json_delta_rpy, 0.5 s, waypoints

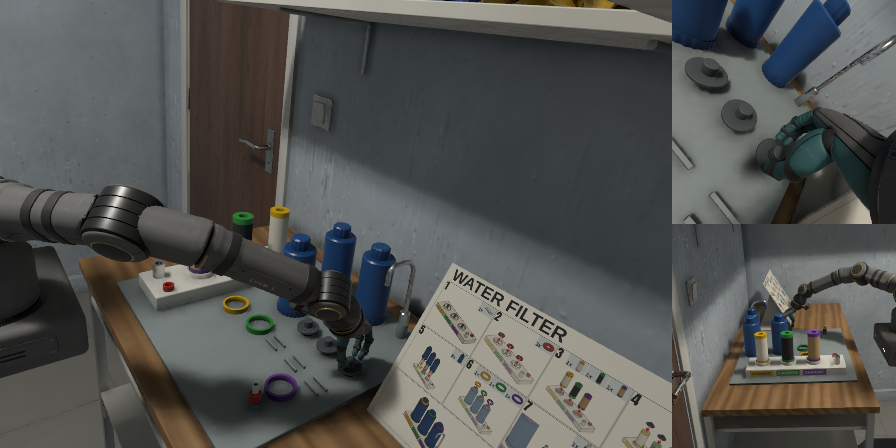R 575 -321 42, 0 0 -100, 98 17 0, 31, tips 13 18 104, 20 61 105, 5 61 105. Base. Camera 66 -805 608, 61 69 -39, 78 -62 12

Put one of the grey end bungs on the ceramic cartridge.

{"arm": {"position": {"x": -0.5, "y": -0.4, "z": -1.0}, "grip": 0.16, "thumb": {"thumb_x": 0.1, "thumb_y": 7.0, "thumb_z": 0.0}, "index": {"index_x": 0.0, "index_y": -6.7, "index_z": 0.1}, "middle": {"middle_x": 0.0, "middle_y": -6.8, "middle_z": 0.1}}, "base": {"forward": 0.0, "left": -0.1, "turn_left": 0.0}}
